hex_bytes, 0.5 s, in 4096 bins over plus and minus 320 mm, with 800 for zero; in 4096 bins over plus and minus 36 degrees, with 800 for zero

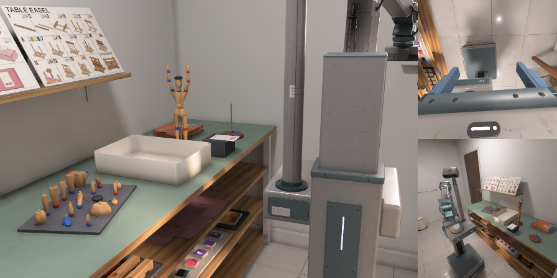R 648 211 1388, 0 100 0, 93 0 -38, 110. Base. Camera 564, -1 27 96, 100 3 0

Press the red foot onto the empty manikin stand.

8008008008008008000009CD842BBE
